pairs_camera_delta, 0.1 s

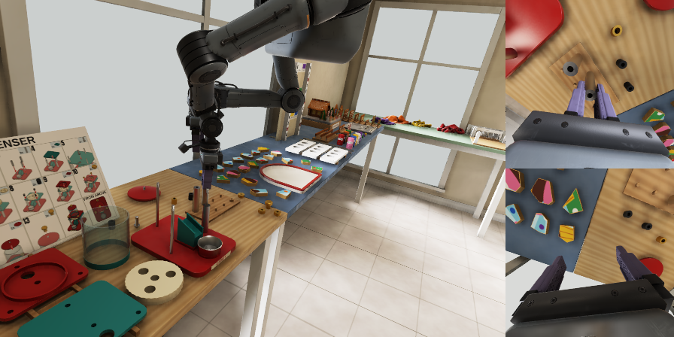R -220 -97 1282, -7 91 42, -1 42 -91, 94. L -161 53 1104, -12 93 34, -25 -37 90, 21. Base. Camera 550, 12 -93 -35

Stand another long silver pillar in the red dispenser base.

R: position x=+0 y=+0 z=+0 | L: position x=+2 y=-16 z=-6 grip=-11 | base forward=+0 left=+0 turn_left=+0.0
